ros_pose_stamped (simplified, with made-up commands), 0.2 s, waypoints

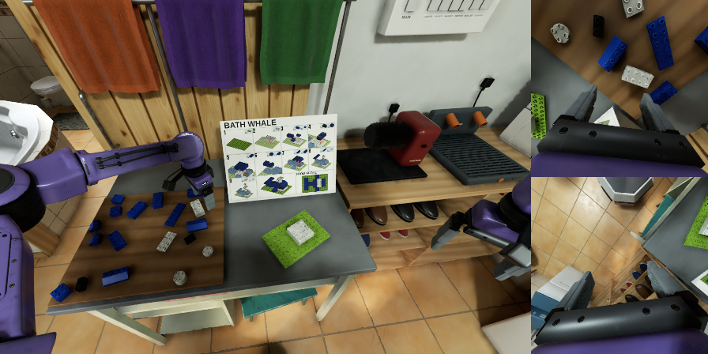R 350 -376 237, 0 0 -100, 50 86 0, 94. L 571 244 95, 0 0 -100, 70 71 0, 76. Base. Camera 132 6 639, 71 5 -70, 7 -100 0
right_pose: {position: {x: 0.3502, y: -0.3763, z: 0.2369}, orientation: {x: -0.260, y: -0.966, z: 0.001, w: 0.001}}
right_gripper: {position: 0.0940}
left_pose: {position: {x: 0.5710, y: 0.2438, z: 0.0954}, orientation: {x: -0.379, y: -0.926, z: 0.000, w: 0.001}}
left_gripper: {position: 0.0764}
base: {forward: 0.0000, left: 0.0000, turn_left: 0.000}

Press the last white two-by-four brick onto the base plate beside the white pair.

right_pose: {position: {x: 0.3504, y: -0.3761, z: 0.2371}, orientation: {x: -0.260, y: -0.966, z: 0.001, w: 0.001}}
left_pose: {position: {x: 0.5792, y: 0.2825, z: 0.0803}, orientation: {x: -0.450, y: -0.893, z: 0.000, w: 0.001}}
